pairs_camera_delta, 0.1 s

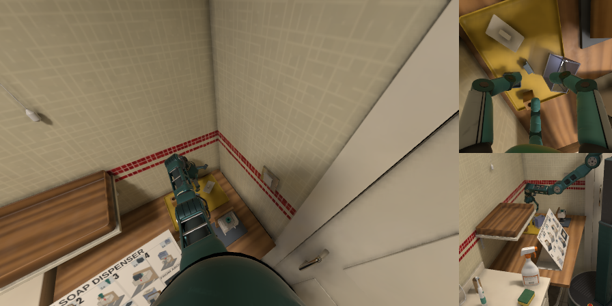R -204 185 857, 7 80 60, -26 59 -76, 55, tips 0 -36 153, 31 18 152, -31 18 153. Base. Camera 887, 0 -70 -71

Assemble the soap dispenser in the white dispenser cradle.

position x=+0 y=+12 z=+12 thumb thumb_x=+0 thumb_y=+0 thumb_z=+0 index index_x=-1 index_y=+0 index_z=+0 middle middle_x=+0 middle_y=+0 middle_z=-1 | base forward=+0 left=+0 turn_left=+0.0
